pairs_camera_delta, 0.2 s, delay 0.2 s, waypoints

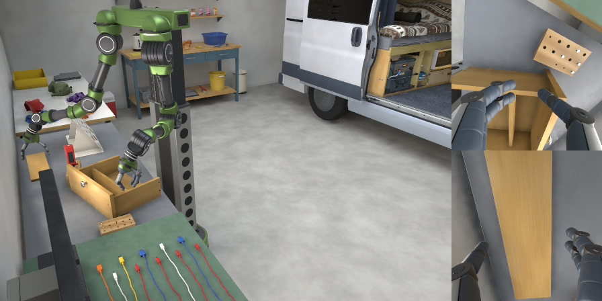R -1174 28 2234, 1 90 43, 86 -23 46, 125, tips 0 -72 145, 12 70 146, -12 70 146. L -455 162 1684, -13 84 52, -68 31 -67, 35, tips 0 27 145, 12 -26 146, -12 -26 146. Base. Camera 1045, -1 -90 -43

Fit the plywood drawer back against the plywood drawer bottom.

R: position x=+2 y=+33 z=+13 rotation rx=+0.2 ry=-0.1 rz=-0.1 grip=-1 thumb thumb_x=+0 thumb_y=+0 thumb_z=+0 index index_x=+0 index_y=+0 index_z=+1 middle middle_x=+0 middle_y=+0 middle_z=+1 | L: position x=+0 y=+0 z=+0 rotation rx=+0.0 ry=+0.4 rz=+0.3 grip=+1 thumb thumb_x=+0 thumb_y=+1 thumb_z=+0 index index_x=+0 index_y=+0 index_z=+0 middle middle_x=+0 middle_y=+0 middle_z=+0 | base forward=+0 left=-1 turn_left=+0.0
